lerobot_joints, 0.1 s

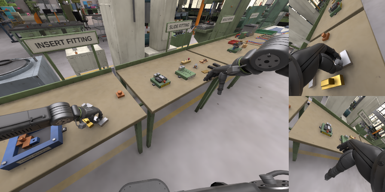R joints 10 108 4 123 91 -62 37, 441 -359 239, 0 0 -100, 100 0 0, 81, tips 13 -10 103, 18 89 104, 3 90 105, -11 90 102, -24 88 86. L joints 101 69 -121 124 59 -39 38, 461 214 32, 0 -1 -100, -85 52 0, 13, tips 13 -26 104, 20 -52 106, 5 -51 105, -9 -34 55, -18 -33 49. Torso joints 685. Base. Camera 134 -10 509, 71 -9 -70, -12 -99 0
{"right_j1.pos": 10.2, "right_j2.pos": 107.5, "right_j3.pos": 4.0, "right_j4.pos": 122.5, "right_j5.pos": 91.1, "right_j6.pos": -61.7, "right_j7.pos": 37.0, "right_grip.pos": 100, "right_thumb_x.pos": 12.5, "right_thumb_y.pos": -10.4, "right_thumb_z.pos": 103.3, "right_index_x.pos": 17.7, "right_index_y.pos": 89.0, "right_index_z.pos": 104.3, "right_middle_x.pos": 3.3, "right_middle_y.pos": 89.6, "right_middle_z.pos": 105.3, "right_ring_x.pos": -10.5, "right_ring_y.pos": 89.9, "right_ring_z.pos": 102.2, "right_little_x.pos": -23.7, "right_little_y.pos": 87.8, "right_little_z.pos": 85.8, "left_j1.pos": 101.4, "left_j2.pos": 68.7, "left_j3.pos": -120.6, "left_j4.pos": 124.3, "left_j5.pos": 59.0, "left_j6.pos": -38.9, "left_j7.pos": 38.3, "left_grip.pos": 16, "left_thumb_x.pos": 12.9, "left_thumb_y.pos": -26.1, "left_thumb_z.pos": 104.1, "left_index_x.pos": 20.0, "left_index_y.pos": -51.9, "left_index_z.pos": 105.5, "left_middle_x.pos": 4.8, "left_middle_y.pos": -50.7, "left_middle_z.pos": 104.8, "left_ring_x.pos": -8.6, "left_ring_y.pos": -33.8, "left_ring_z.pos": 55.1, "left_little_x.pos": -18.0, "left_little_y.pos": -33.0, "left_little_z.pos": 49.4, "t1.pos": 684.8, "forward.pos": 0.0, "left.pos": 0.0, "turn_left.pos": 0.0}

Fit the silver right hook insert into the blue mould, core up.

{"right_j1.pos": 10.2, "right_j2.pos": 107.5, "right_j3.pos": 4.0, "right_j4.pos": 122.5, "right_j5.pos": 91.1, "right_j6.pos": -61.7, "right_j7.pos": 37.0, "right_grip.pos": 100, "right_thumb_x.pos": 12.5, "right_thumb_y.pos": -10.3, "right_thumb_z.pos": 103.3, "right_index_x.pos": 17.8, "right_index_y.pos": 89.0, "right_index_z.pos": 104.3, "right_middle_x.pos": 3.3, "right_middle_y.pos": 89.6, "right_middle_z.pos": 105.3, "right_ring_x.pos": -10.6, "right_ring_y.pos": 89.9, "right_ring_z.pos": 102.2, "right_little_x.pos": -23.7, "right_little_y.pos": 87.8, "right_little_z.pos": 85.8, "left_j1.pos": 101.6, "left_j2.pos": 68.8, "left_j3.pos": -120.5, "left_j4.pos": 124.4, "left_j5.pos": 59.2, "left_j6.pos": -39.1, "left_j7.pos": 38.2, "left_grip.pos": 0, "left_thumb_x.pos": 13.9, "left_thumb_y.pos": -40.9, "left_thumb_z.pos": 99.3, "left_index_x.pos": 18.7, "left_index_y.pos": -44.0, "left_index_z.pos": 102.5, "left_middle_x.pos": 4.5, "left_middle_y.pos": -44.0, "left_middle_z.pos": 101.7, "left_ring_x.pos": -8.7, "left_ring_y.pos": -33.4, "left_ring_z.pos": 52.6, "left_little_x.pos": -17.1, "left_little_y.pos": -33.0, "left_little_z.pos": 47.4, "t1.pos": 684.8, "forward.pos": -0.1, "left.pos": -0.1, "turn_left.pos": 0.0}
